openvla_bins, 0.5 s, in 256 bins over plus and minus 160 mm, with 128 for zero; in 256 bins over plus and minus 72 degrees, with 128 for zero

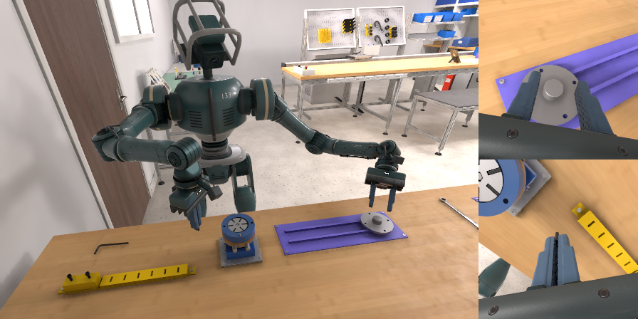R -116 168 641, 4 87 48, -40 46 -80, 3. L 458 149 780, -36 86 -36, -88 -19 43, 42. Base. Camera 604, -4 -87 -48

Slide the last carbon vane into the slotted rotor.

198 112 141 127 98 111 0 128 128 128 128 128 128 97 128 128 128
